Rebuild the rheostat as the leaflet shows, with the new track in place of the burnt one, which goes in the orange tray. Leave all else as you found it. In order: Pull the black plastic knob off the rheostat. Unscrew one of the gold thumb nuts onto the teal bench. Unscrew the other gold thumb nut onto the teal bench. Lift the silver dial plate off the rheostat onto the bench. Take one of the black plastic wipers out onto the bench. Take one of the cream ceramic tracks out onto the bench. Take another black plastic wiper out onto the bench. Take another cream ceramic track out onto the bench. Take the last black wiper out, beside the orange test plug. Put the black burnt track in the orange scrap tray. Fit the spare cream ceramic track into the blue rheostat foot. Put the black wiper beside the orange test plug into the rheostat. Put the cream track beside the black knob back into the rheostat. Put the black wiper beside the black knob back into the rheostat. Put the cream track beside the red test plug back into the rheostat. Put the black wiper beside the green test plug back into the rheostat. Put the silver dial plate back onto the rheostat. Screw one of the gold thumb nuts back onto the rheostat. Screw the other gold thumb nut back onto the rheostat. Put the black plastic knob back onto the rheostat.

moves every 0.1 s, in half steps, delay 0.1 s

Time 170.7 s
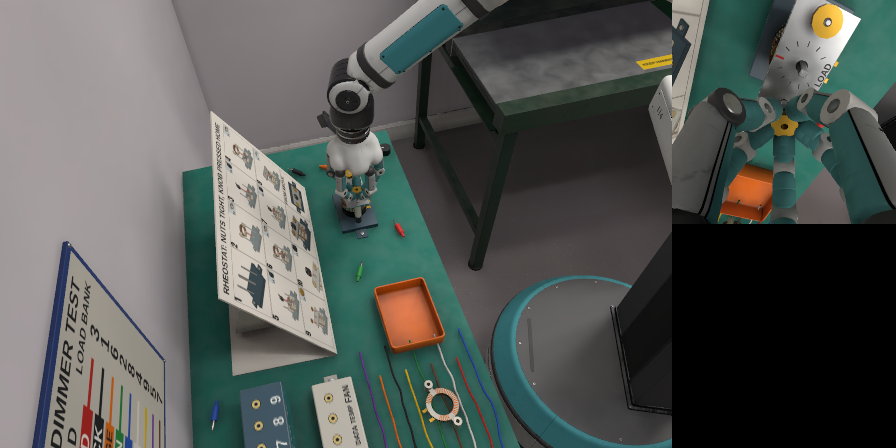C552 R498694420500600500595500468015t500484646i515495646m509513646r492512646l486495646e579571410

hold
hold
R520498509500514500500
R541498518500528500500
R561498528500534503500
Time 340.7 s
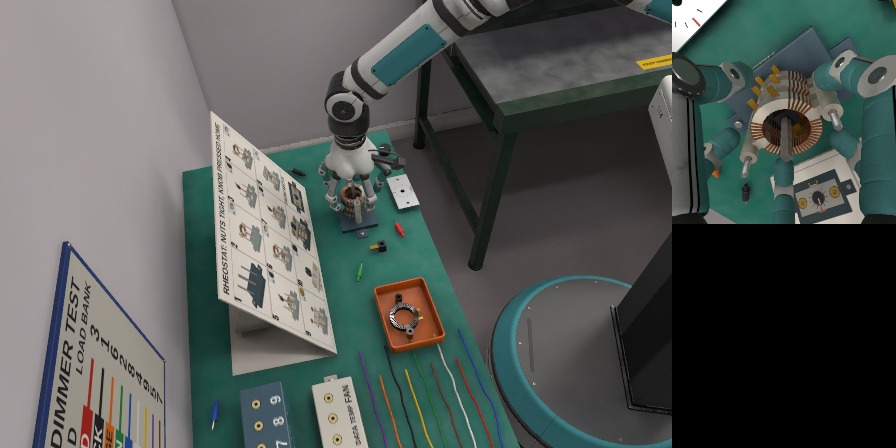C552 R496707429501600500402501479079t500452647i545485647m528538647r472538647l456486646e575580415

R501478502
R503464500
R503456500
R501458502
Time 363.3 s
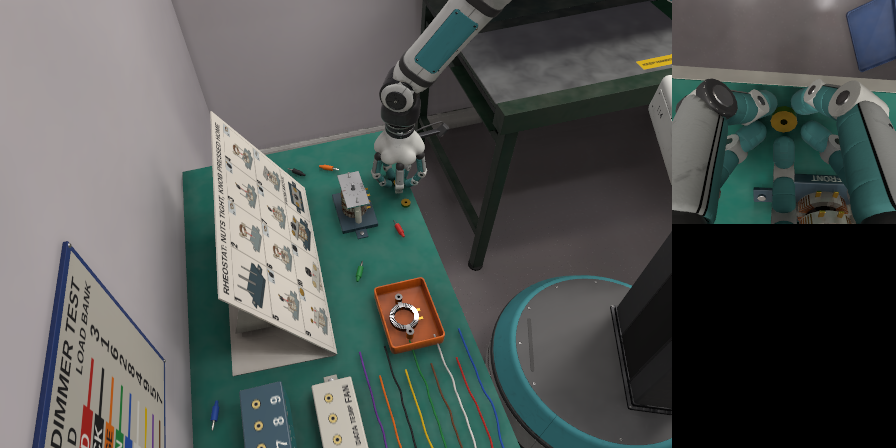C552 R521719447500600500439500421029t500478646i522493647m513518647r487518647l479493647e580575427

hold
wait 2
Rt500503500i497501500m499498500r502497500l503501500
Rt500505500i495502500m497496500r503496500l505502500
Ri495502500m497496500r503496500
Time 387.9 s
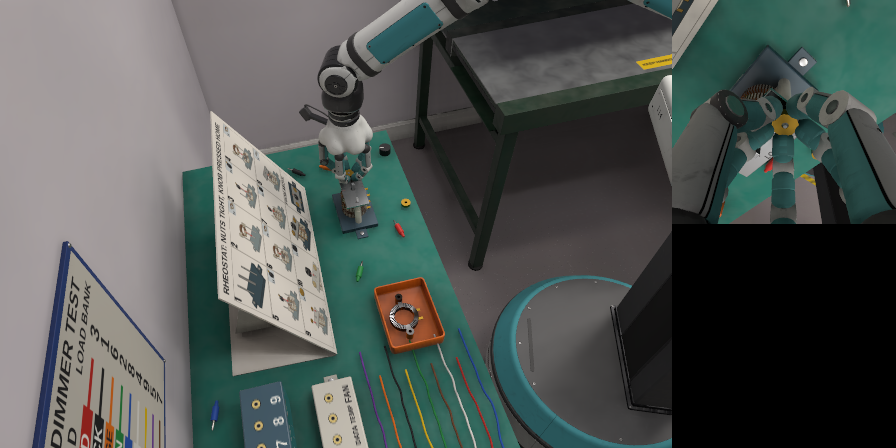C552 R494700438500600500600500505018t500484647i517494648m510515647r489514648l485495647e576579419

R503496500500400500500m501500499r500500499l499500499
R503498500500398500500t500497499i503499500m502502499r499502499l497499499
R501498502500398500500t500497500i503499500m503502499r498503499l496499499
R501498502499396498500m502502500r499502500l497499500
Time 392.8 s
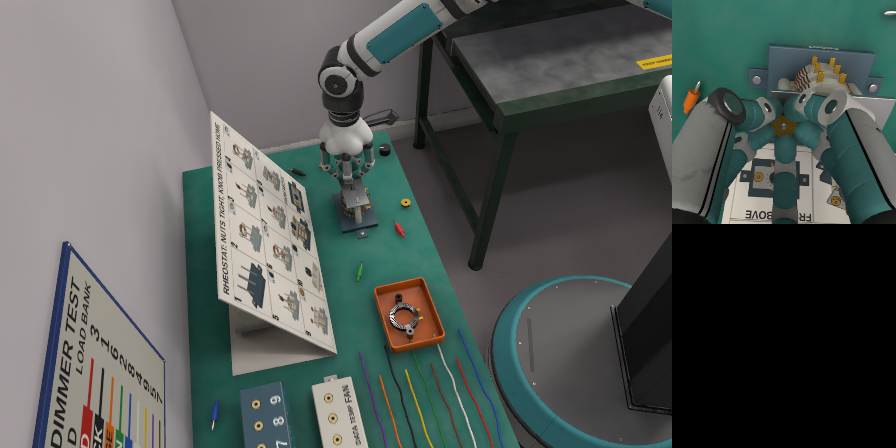C552 R494701438500600500432500427015t500484646i514494646m509512646r492513646l485496646e576580419

R501498502500602500500
R501498502500602500500
R503498500500602500500t500511494i486505491m493486492l513506492
R501498502500602500500
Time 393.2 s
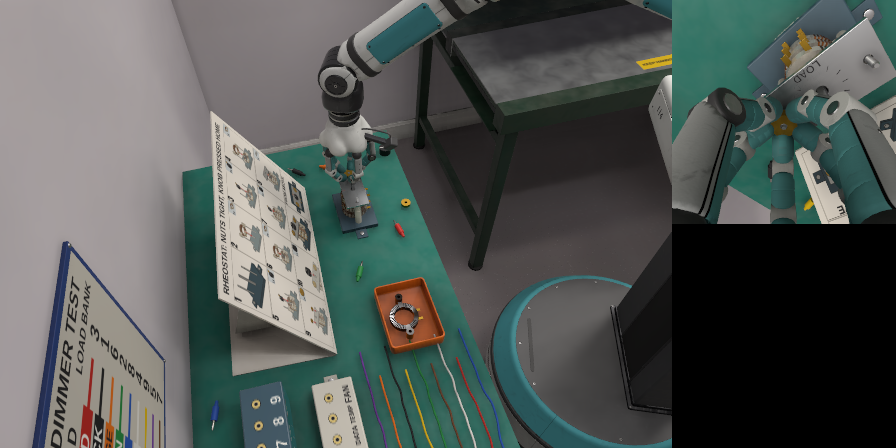C552 R494701438500600499400500506015t500484646i514496646m508513646r490512646l486494646e576580420

R501498502502604499500t500509495i489505493m495488493r505489493l511505493
R503498500503604500500t500510494i487506492m494487492r506488492l512506492
R503498500501602502500t500511494i486506492m494486492r507487492l513506492
R503498500498602501500
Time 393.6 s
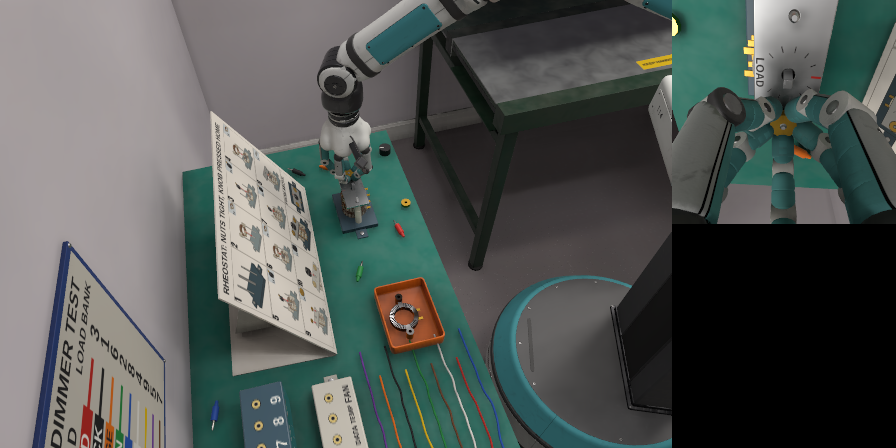C552 R494701438500600500433500575015t500484646i514496646m508513646r490512646l485495646e576579419

R501498502500604500500l514505492
R503498500500604500500
R503498500500602500500
R503498500500602500500
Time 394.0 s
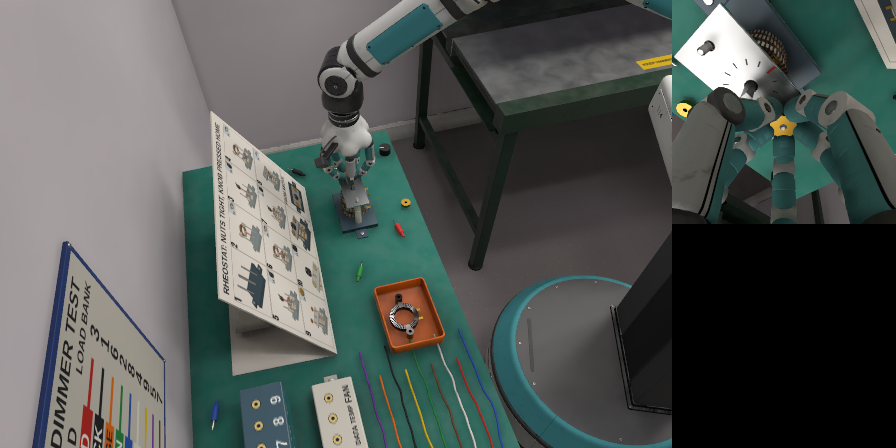C552 R494701438500600500496500600015t500484646i514495646m509512646r491513646l485495646e576580419

R503498500500602500500
R503498500500602500500
R503498500500604500500
R502498499500604500500
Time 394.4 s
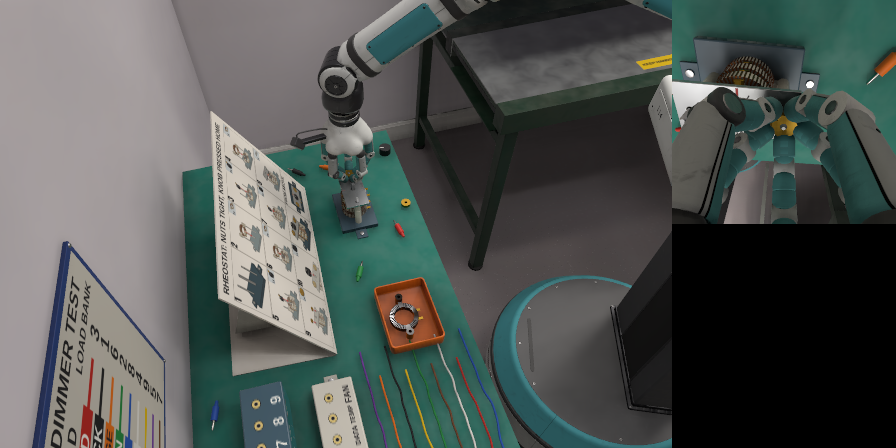C552 R494701438500600500574500567015t500484646i514495646m509512647r491513646l485495646e576580419

R500498500500602500500r505486492l514502492
R501498502500596500500i487509491m491488491r503484492l514500492
R503498500501560502500
hold
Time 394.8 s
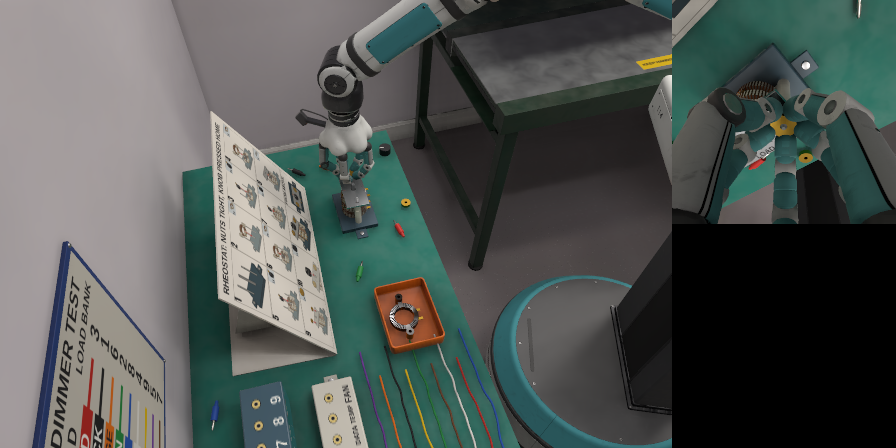C552 R494701438500600499600500508015t500484646i514494646m510512647r492513646l485496646e576580420

R502498499500504500500
hold
Ri486505492m494486492r506487492l514505492
R500496500t500508495i489503494m496489494r505490494l510505494
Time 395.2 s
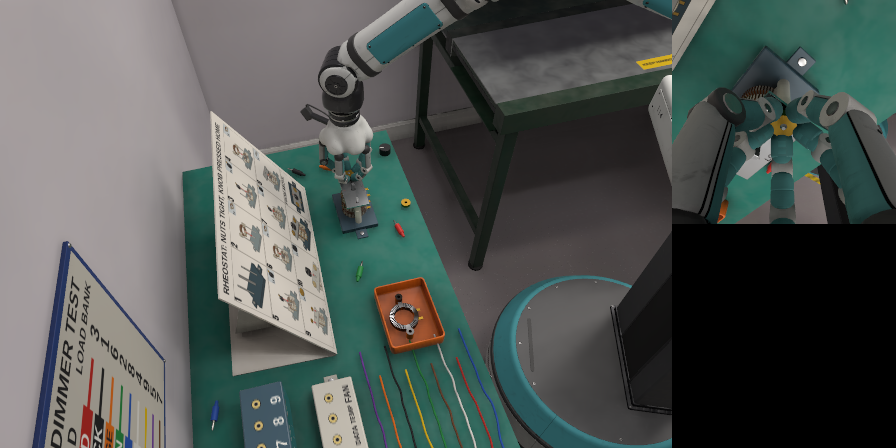C552 R494701438500600500600500498015t500484646i514497646m508513646r489511646l486493646e576580419

R500494500500498500500t500503498i496501498m499496498r502497498l503502498
R500490500500490500500t500499500i500499500m501500500r500501500l499500500
R502490499500456500500i501500500
R503492500498418501500t500499500m500500499
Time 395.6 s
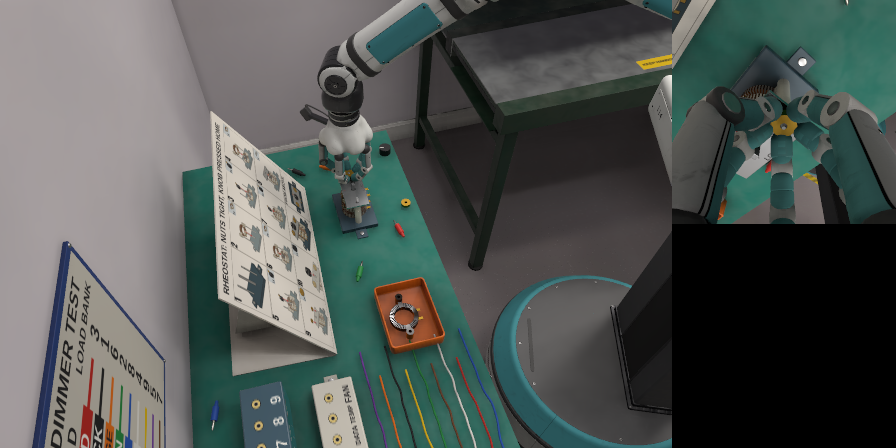C552 R494700438501600500600499501017t500484646i516497647m509515647r489512646l485493646e576580419

R503496500498400501500t500498500i500500499m500500499r500501500l499500500
R501498502500398500500t500497500i501499499m501502499r499502500l497499500
R501498502501398502500t500498500i501498499r498502500l498499500
R503498500500396500500
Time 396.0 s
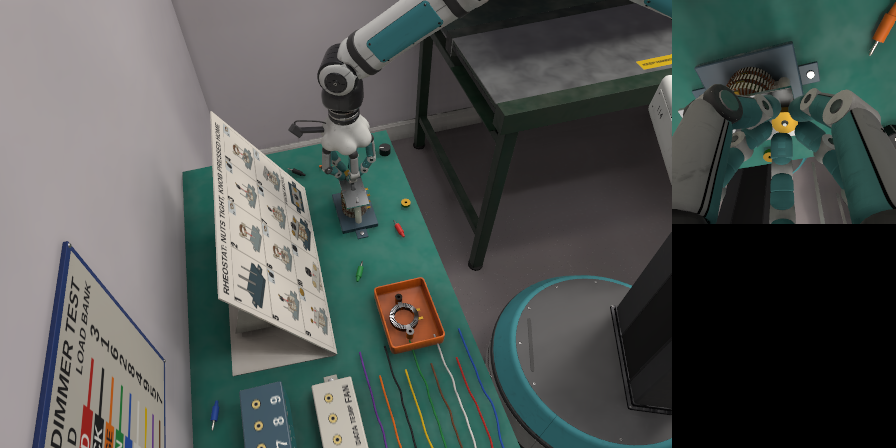C552 R494699438500600500577500564020t500482646i517497646m509515646r488513647l484493646e576579419

R503498500500396500500i502499500m501501500r499501500l499500500
R501498502500398500500i502499500m501500500r501502500l499501500
R503498503500398500500t500499500l498501500
R504498502500398500500m501500500
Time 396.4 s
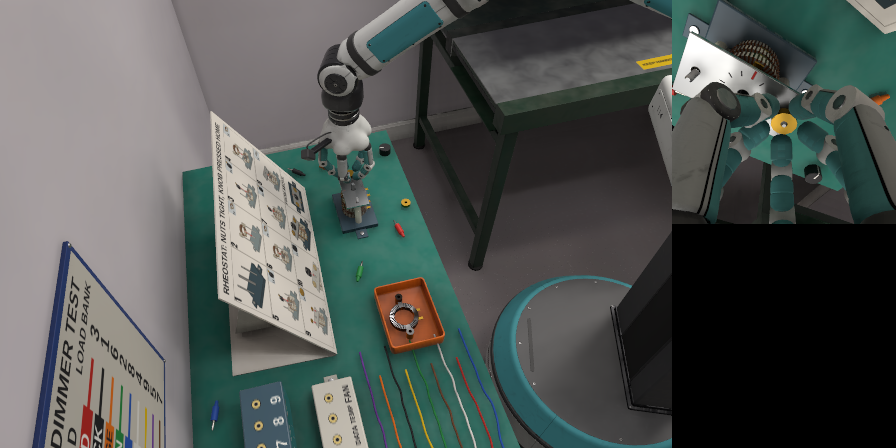C552 R494699438500600500509500600023t500481646i519495646m511517646r487515646l482493646e576579419

R503498500500398500500
R501498502500398500500
R501498502500396500500
R503498500500396500500
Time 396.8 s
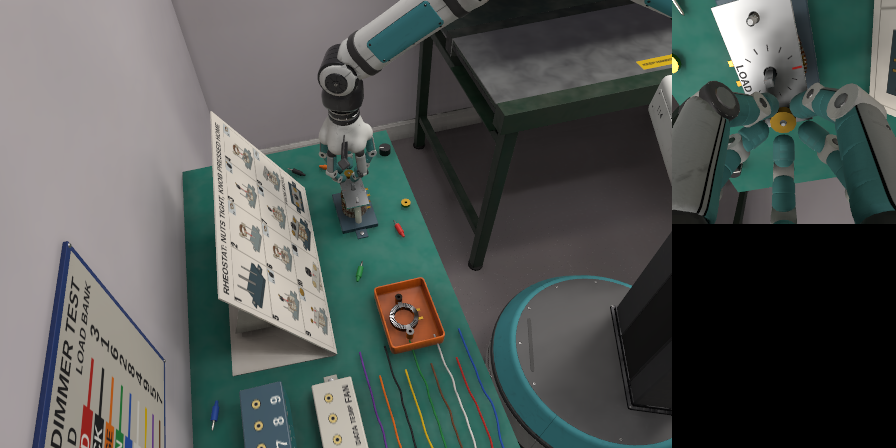C552 R494699438500600500436500577024t500480646i520494646m511517646r488516646l481493646e576579419

R503498500500398500500
R503498500500398500500
R501498502500398500500
R501500502500398500500i500499501
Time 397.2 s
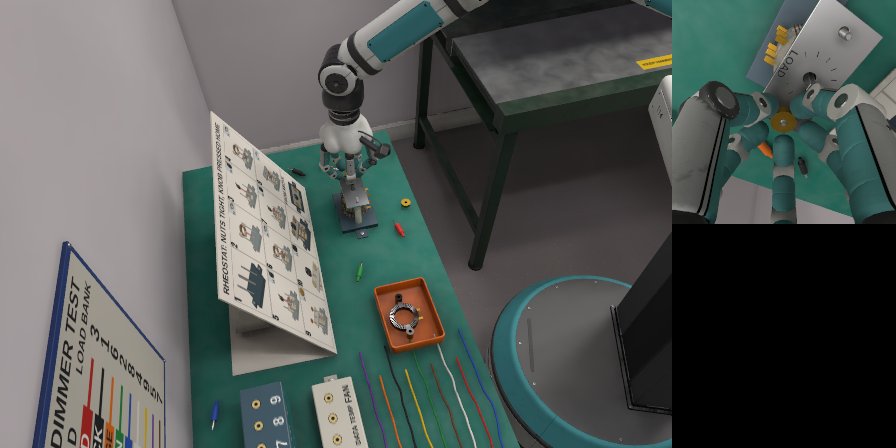C552 R494699438500600500400500500024t500480646i519495646m511517646r488516646l481493646e576579419

R503498500500398500500
R503498500500398500500
R503498500500396500500
R501498502500396500500m501500501
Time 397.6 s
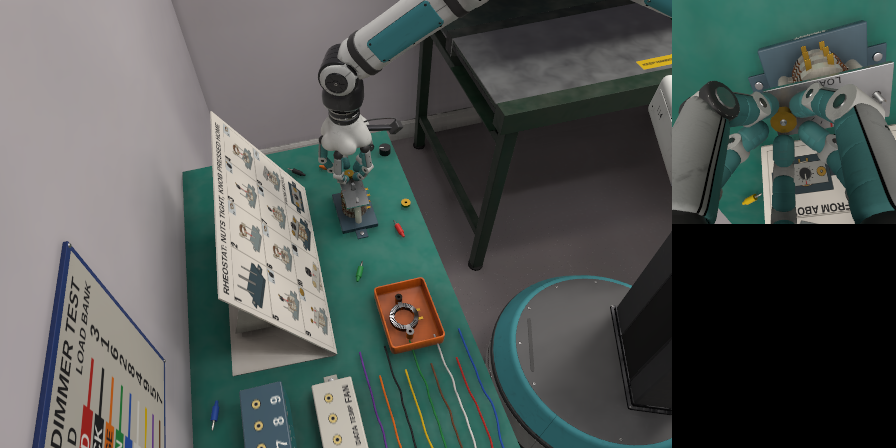C552 R494700438500600500422500437024t500480646i520494647m511517646r488516646l481493646e576579419

R501498502500398500500
R503498500500398500500
R503498500500398500500
R503498500500398500500
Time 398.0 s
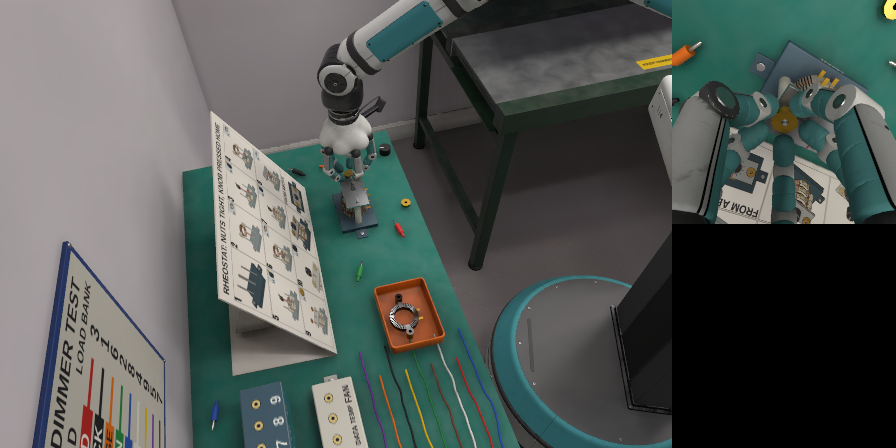C552 R494700438500600500489500401025t500480646i519494647m512517647r488516646l481493646e576579419

R503498500500396500500
R503498500500396500500
R501498502500398500500
R501498502498406501500
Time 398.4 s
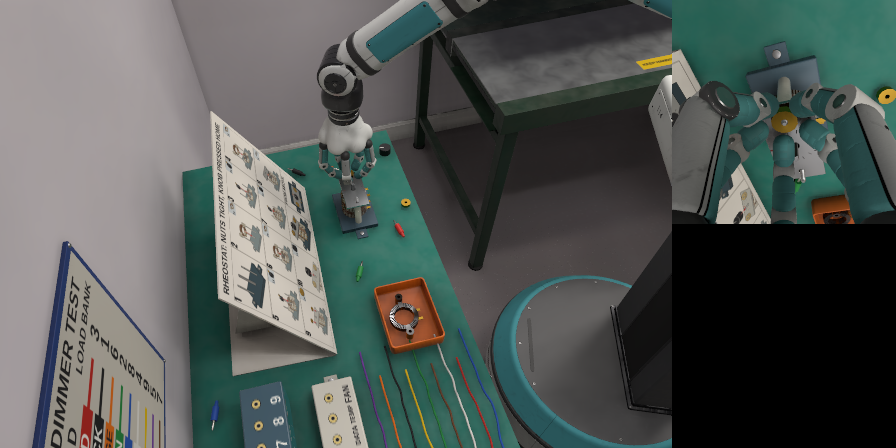C552 R494700438501600500563500422025t500480646i519494647m512517647r488516646l481493646e576579419

R503498500498440501500
hold
hold
hold
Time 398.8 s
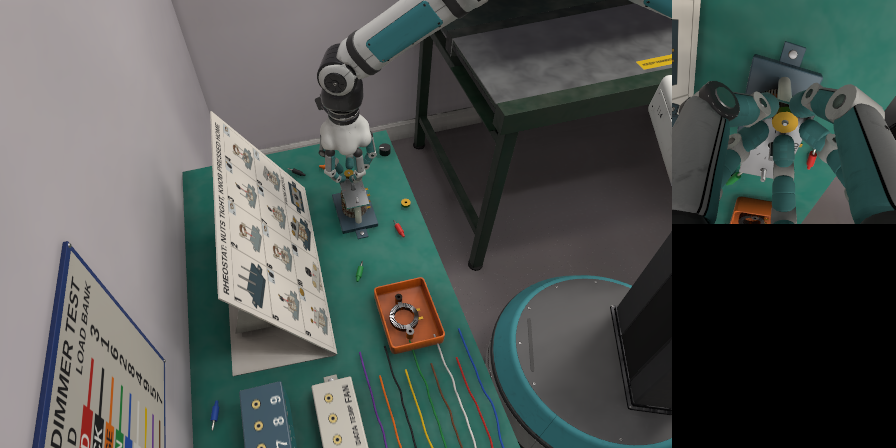C552 R494700438500600500591500458024t500480646i519494647m512517647r488516646l481493646e576579419

R501502502t500502501i496501500m497497500r502498501l502501501
R501506502t500504501i495501500m497496500r503497501l504502501
Rt500504500i495502500m496495500r503496500l504502500
R503500500501510502500t500506499i499500499m496495499r504495499l506502499
